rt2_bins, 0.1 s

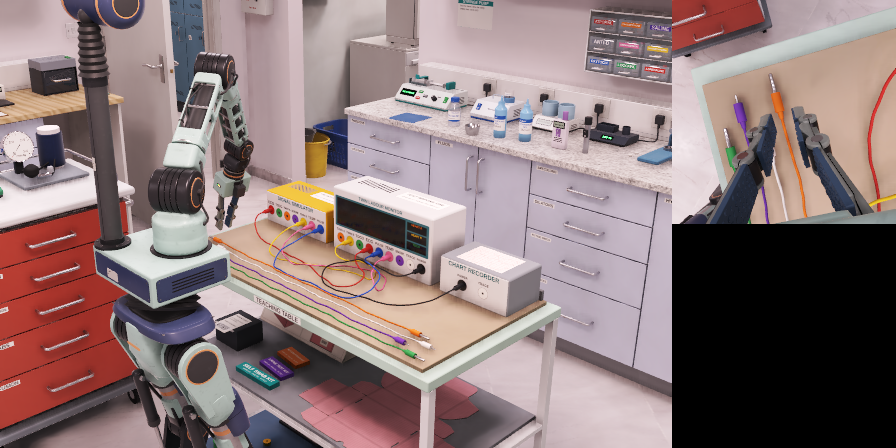R 435 392 89, 0 34 -94, 100 -1 -1, 23. Base. Camera -983 -1633 1036, 64 68 -36, 73 -69 0

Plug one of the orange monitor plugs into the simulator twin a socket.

0 126 133 121 128 128 128 213 128 128 128
